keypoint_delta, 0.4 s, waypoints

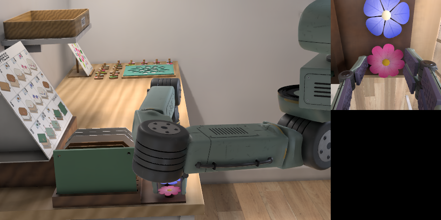R -9 558 1301, 0 100 0, 100 0 1, 57. Base. Camera 587, -1 27 96, 100 3 0

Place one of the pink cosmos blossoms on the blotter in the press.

R500486504504501500495501500 B500500500
